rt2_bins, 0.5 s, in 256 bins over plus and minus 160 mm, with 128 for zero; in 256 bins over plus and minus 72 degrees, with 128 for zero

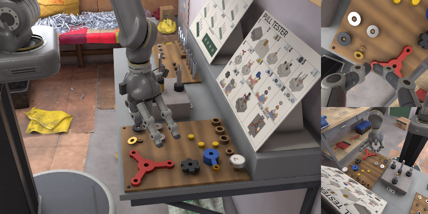R 384 -293 106, 0 -2 -100, 38 -92 2, 3, tips 0 -19 176, 30 124 157, 0 7 178, -30 125 157. Camera 220 -1124 716, 22 81 -55, 97 -26 0

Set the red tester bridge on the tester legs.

0 125 119 121 128 128 128 115 128 96 128 128 128 128 128 163 128 128 128 128
